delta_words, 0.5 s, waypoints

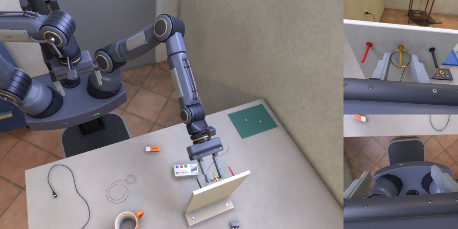R -264 632 518, 0 100 0, -91 0 -42, 110. L 185 782 274, 33 37 -87, -93 0 -36, 37. Base. Camera 1026, 5 83 55, 100 -6 0

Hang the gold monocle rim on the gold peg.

R right 0 tipaway 0 L right 1 down 1 near 1 tipaway 0 close 8 B500500500
